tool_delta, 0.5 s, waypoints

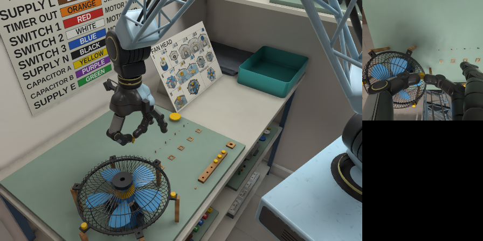R -130 555 610, -4 100 -6, 66 7 75, 6, tips 0 -17 159, 30 98 175, 0 12 160, -30 98 175. Base. Camera 763, 1 63 78, 100 -2 0

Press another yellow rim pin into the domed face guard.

R539452533502504547494t500514491i500497501m500479486r500497501 B500500500
